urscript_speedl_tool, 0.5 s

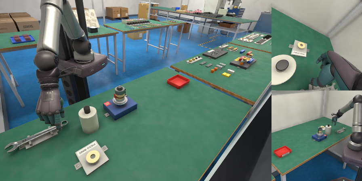R -277 430 376, 0 100 0, 25 0 -97, 35, tips 15 11 125, 15 79 125, 6 44 74, -10 40 66, -21 40 59. Base. Camera 542, 2 58 82, 100 -4 0

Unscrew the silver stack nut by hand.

speedl(in_tool([0.157, -0.106, -0.061, 0.01, 0.01, 0.87]), a=5)
rq_move(205)
set_thumb([0.000, 0.014, -0.002])
set_index([0.000, -0.023, -0.002])
set_middle([0.000, 0.000, -0.002])
set_ring([0.000, 0.000, 0.000])
set_little([0.000, 0.000, -0.002])
set_base([0.000, 0.000, 0.000])
